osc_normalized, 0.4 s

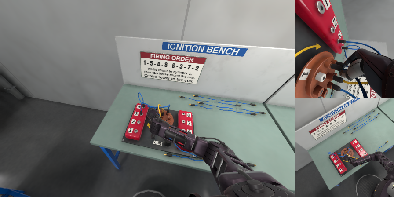R 546 -172 954, 41 -62 -67, 83 55 0, 2, tips 13 29 105, 13 51 105, 5 37 62, -8 34 55, -18 32 50. Base. Camera 129 -20 1569, 68 -15 -72, -22 -98 0

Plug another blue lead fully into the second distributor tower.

[0.010, -0.006, -0.013, 0.022, 0.088, 0.001, 1.00, 0.009, 0.084, -0.032, 0.008, -0.062, -0.031, 0.000, 0.001, -0.014, 0.000, 0.000, -0.020, 0.005, 0.006, -0.012, 0.000, 0.000, 0.000]
